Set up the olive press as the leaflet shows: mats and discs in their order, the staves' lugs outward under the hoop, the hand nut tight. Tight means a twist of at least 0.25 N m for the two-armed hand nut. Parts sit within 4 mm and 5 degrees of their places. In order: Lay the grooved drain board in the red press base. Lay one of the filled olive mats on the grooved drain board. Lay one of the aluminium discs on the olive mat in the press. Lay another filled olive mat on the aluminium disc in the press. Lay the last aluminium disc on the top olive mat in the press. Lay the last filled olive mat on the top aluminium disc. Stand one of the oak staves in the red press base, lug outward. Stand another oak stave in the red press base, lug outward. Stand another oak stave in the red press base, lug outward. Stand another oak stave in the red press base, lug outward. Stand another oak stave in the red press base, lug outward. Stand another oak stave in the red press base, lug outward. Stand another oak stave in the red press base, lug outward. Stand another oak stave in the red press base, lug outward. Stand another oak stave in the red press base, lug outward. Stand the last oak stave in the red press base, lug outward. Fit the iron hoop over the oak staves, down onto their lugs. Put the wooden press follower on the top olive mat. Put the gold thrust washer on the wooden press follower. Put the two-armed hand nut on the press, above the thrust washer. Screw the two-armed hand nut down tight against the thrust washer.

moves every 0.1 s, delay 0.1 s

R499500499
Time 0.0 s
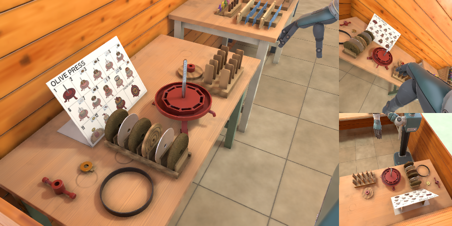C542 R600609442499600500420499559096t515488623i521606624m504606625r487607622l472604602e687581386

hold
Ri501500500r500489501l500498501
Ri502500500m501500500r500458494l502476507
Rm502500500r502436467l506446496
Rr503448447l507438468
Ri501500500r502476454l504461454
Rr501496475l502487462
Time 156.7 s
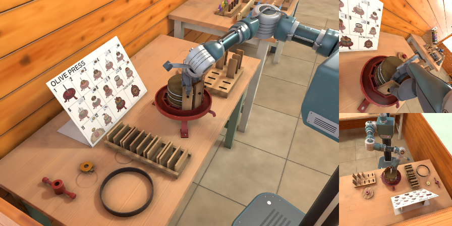C542 R515664463501600501489499599010t515534625i525559625m506559626r490543555l478542551e583606486

Rt500498500i500503500m500502500
Rt500495500i500505500m500506500r500499502l500499501
Rt500495500i499506500m500507500l500500503
Rm500505499r500499505l500499504
Rr500499504l501498506
Rr500499507
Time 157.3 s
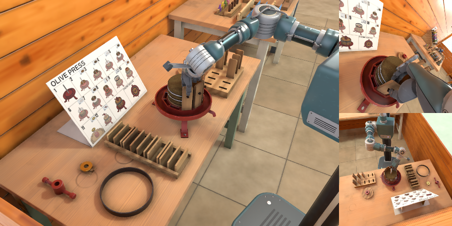C542 R515664463501600501489499599022t515528625i524565625m506566626r490541559l478541554e583606486

Rl500499502
Rr500500504l500500502
R501495500
R502489500
R506481501500501500500
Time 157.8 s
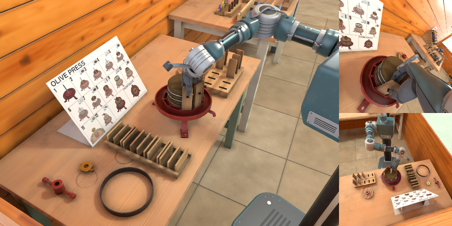C542 R515662463501600501489499599022t515528625i524565625m506566625r490541565l478540559e583605487

R512476502500503500500t500498500i500502500m500502500l501499501e507485506
R520475508500505500500
R526478515500506500500
R529485523500506500500e521489523
R528492529500507500500e525480522
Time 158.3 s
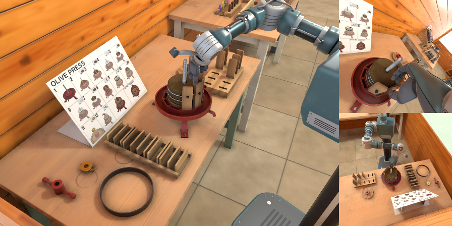C542 R525651469500600501497499600026t515526625i524567625m506568625r490541566l479539560e590598494

R526498533500507500500e526475519
R524501534500507499500e527474516
R524503536500508499500e527480516
R525505537500508500500e527492519
R526507537500508500500e528493518
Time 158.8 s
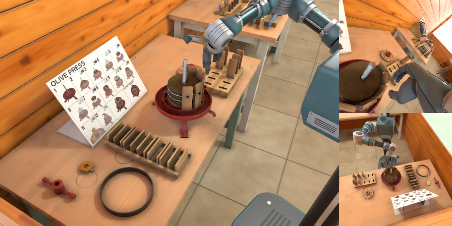C542 R539652487500600501511499599026t515526625i524567625m506568625r490541566l479539560e605587504

R527509537500508500500e528491515
R527509536500508500500e527495515
R526510536500508500500e527503517
R525512535500508500500e525507516
R523512533500508500500
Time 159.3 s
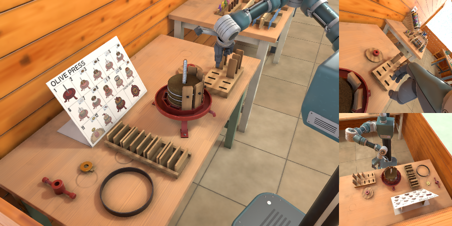C542 R553657507500600500525500597026t515526625i524567625m506568625r490541566l479539560e620586512

R522511532500507500500
R522510533501507500500
R523509534501507500500
R524509535501508500500e523506509
R524510535500508500500e523506508
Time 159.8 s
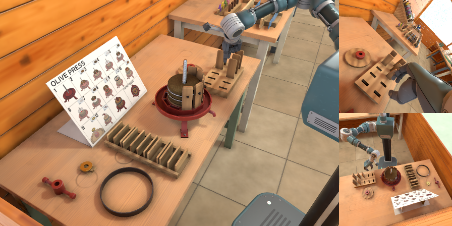C542 R564662523500600500536500593026t515526625i524567625m506568625r490541566l479539560e633591518

R524510534500507500500e522507507
R522511531500507500500e520512507
R518511525500506500500e517515507
R513509517501504500500e512512505
R508505510501502500500e506505502
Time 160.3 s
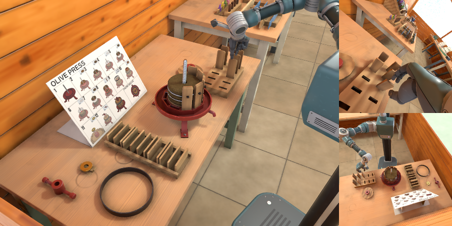C542 R575668539500600499547501588026t515526625i524567625m506568625r490541566l479539560e643596521

R503502504
hold
hold
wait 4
R499499498
hold
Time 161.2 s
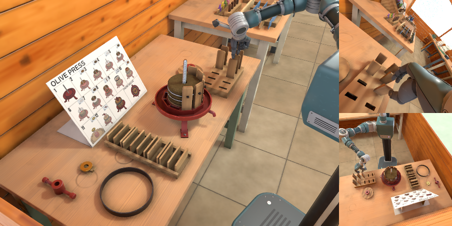C542 R577669541500600500548500588026t515526625i524567625m506568625r490541566l479539560e643596521

R500499498500501500500
hold
R500500499
R499501498
R499503498
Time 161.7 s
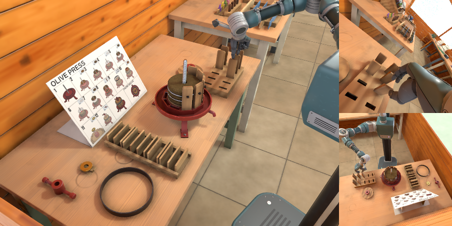C542 R576669541500600500549500587026t515526625i524567625m506568625r490541566l479539560e643596521

R498507498
R498512498500499500500
R498517498
R499519498
R500516498
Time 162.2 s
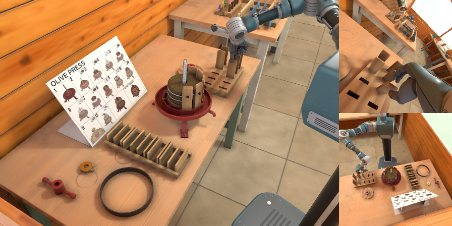C542 R575676541500600500548500588026t515526625i524567625m506568625r490541566l479539560e641600522

R500511498
hold
R500501499
hold
Rt500507500i500495500m500495500
hold
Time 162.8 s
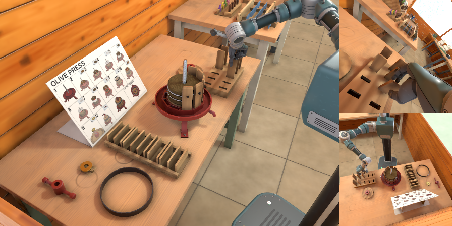C542 R575680541500600500548500588024t515527625i524567625m506567625r490541566l479539560e640601522

Ri500495500m500495500
Rt500506500i500495500m500495500
Rt500505500i500495500m500495500
Rt500505500i500495500m500495500
Rt500502500i500494500m500495500
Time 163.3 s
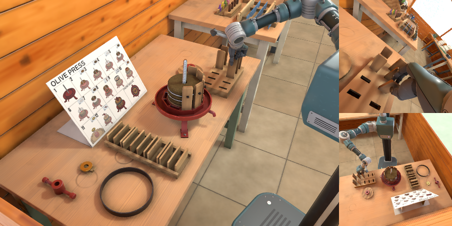C542 R575680541500600500548500588008t515535625i524559626m507559626r490541566l479539560e640601522

Rt500505498i499498499m500499499
Rt501511496i499497498m499497498r500500498l500501498
Rt502517494i498495497m499496497r500500497l500500497
Rm499494497
Ri499493498m500493497r500500497l501500497
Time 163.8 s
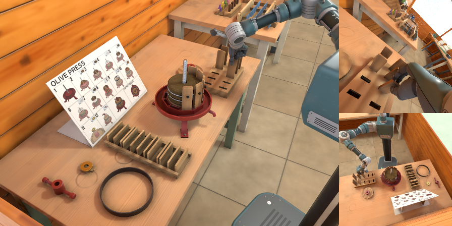C542 R575680541500600500548500588006t515537624i523559625m506559625r491541563l479539557e640601522

Rr499500497
Rl501501498
Rr500500497l500500498
R500496499
R500491499r500501497l500500498
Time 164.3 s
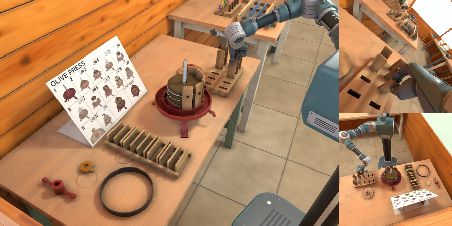C542 R575679541500600500548500588006t515537624i524558625m506559625r490540559l479539554e640601522

R498485497
R495480495500499500500e499490498
R488477492500497500500t501514495r500501498l500501499e493486496
R480477489500494500500
R473480485500492500500
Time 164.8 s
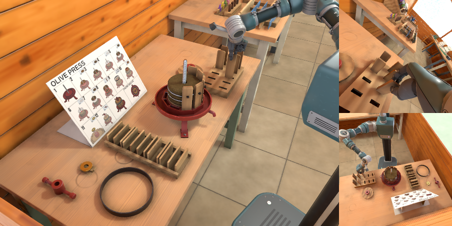C542 R569669538500600500543500590006t515537624i524559625m506558625r490542556l478541552e638596520

R468485483500491500500r499501499l500501499
R466488481501491500500
R466490480500491500500
R466490480500491500500e474495490
R466490481500490500500e474495489
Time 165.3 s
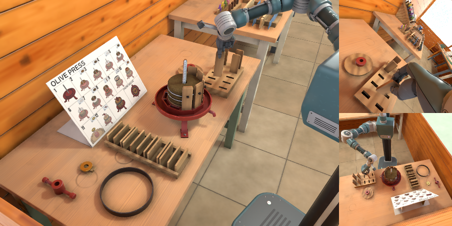C542 R551663529500600500528500596006t515537624i524559625m506558625r489543556l478541551e625594516

R465489481500490500500e474497488
R466490481500491501500e475499488
R466490480500491501500e476498487
R466489480501490501500
R465489480501490500500
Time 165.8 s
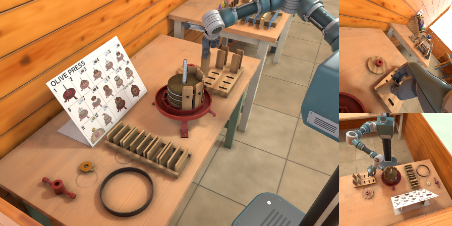C542 R535658521500600500512500599006t515537624i524559625m506558625r489543556l478541551e612592510

R466490481500490500500
R466492481500491500500
R466494480500491501500
R468496480500491501500e477503482
R472497482500492500500e480502482
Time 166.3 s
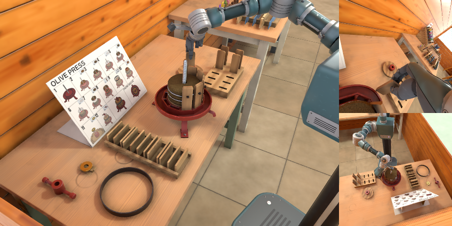C542 R515655511500600500494500600006t515537624i524559625m506559625r489543556l478541551e599593501

R478498486501494500500e484503485
R485499489500496501500e488503490
R492500494500498501500
hold
hold
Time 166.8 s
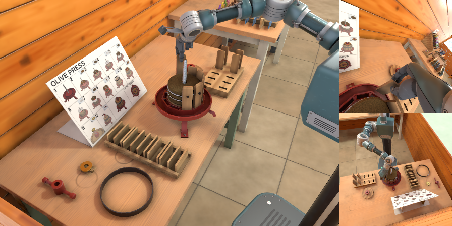C542 R510654507500600500488500599006t515537624i524559625m506559625r489543556l478541551e594594497

hold
hold
R501499495
R501500491501499500500
R501501485502499501500
R502503483
